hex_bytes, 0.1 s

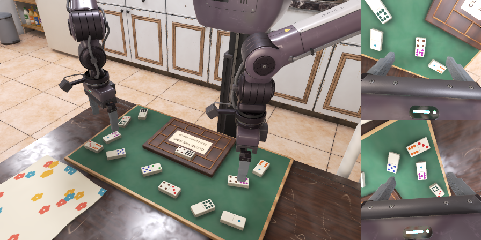R -233 492 693, 0 100 0, -66 0 75, 110. L 157 494 513, 0 100 0, 18 0 98, 110. Base. Camera 1354, 0 58 81, 100 0 0

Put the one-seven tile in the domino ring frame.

8018008508008008005D1800800800800800800000800800800
